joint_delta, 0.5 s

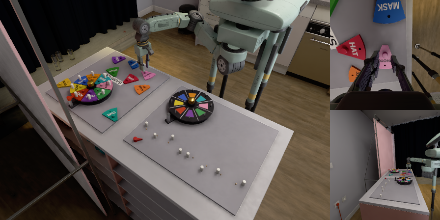R joints 119 103 -78 102 106 -98 87, 427 -438 66, 0 0 -100, -98 18 0, 30. Torso joints 600. Base. Camera 1235 345 855, -54 -43 -72, -61 79 -1

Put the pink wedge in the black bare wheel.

R503477480520474518509500
